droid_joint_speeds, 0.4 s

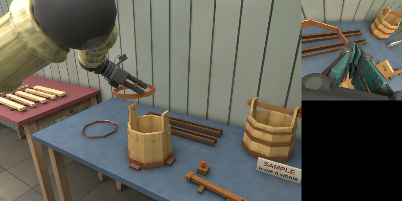R joints 129 44 55 128 53 76 101, 742 -185 279, 78 -21 -59, -22 -97 6, 2. Torso joints 592. Camera 273 -903 563, 54 75 -37, 80 -59 -3

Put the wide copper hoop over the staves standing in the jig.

[0.28, 0.36, -0.10, 0.12, 0.14, 0.17, -0.17, 1.00, 0.000]
